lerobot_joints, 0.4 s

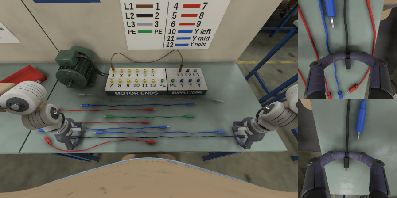R joints 77 72 -107 123 -66 -20 137, 242 -406 -2, 0 -2 -100, 100 1 0, 6, tips 0 -13 130, 0 10 131. L joints 81 55 -113 129 -69 -24 161, 237 323 -2, -1 1 -100, -100 0 1, 7, tips 0 13 130, 0 -11 130. Torso joints 510. Base. Head 0 57. Camera 89 -1 565, 54 0 -84, 0 -100 0
{"right_j1.pos": 77.3, "right_j2.pos": 72.1, "right_j3.pos": -107.4, "right_j4.pos": 122.7, "right_j5.pos": -66.5, "right_j6.pos": -20.5, "right_j7.pos": 136.7, "right_grip.pos": 5, "right_thumb_x.pos": 0.0, "right_thumb_y.pos": -13.1, "right_thumb_z.pos": 129.8, "right_index_x.pos": 0.0, "right_index_y.pos": 9.5, "right_index_z.pos": 130.5, "left_j1.pos": 80.7, "left_j2.pos": 55.2, "left_j3.pos": -113.3, "left_j4.pos": 129.1, "left_j5.pos": -68.6, "left_j6.pos": -24.3, "left_j7.pos": 160.8, "left_grip.pos": 6, "left_thumb_x.pos": 0.0, "left_thumb_y.pos": 12.8, "left_thumb_z.pos": 129.9, "left_index_x.pos": 0.0, "left_index_y.pos": -10.9, "left_index_z.pos": 130.3, "t1.pos": 509.6, "forward.pos": 0.0, "left.pos": 0.0, "turn_left.pos": 0.0, "pan.pos": 0.0, "tilt.pos": 57.2}

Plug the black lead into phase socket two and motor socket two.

{"right_j1.pos": 80.1, "right_j2.pos": 75.7, "right_j3.pos": -105.4, "right_j4.pos": 124.9, "right_j5.pos": -68.5, "right_j6.pos": -15.9, "right_j7.pos": 135.7, "right_grip.pos": 0, "right_thumb_x.pos": 0.0, "right_thumb_y.pos": -3.1, "right_thumb_z.pos": 124.2, "right_index_x.pos": 0.0, "right_index_y.pos": -5.6, "right_index_z.pos": 122.3, "left_j1.pos": 85.2, "left_j2.pos": 59.1, "left_j3.pos": -113.5, "left_j4.pos": 132.5, "left_j5.pos": -68.4, "left_j6.pos": -20.3, "left_j7.pos": 159.8, "left_grip.pos": 0, "left_thumb_x.pos": 0.0, "left_thumb_y.pos": 4.4, "left_thumb_z.pos": 125.6, "left_index_x.pos": 0.0, "left_index_y.pos": 1.9, "left_index_z.pos": 124.5, "t1.pos": 510.2, "forward.pos": 0.2, "left.pos": 0.0, "turn_left.pos": 0.0, "pan.pos": 0.0, "tilt.pos": 57.2}
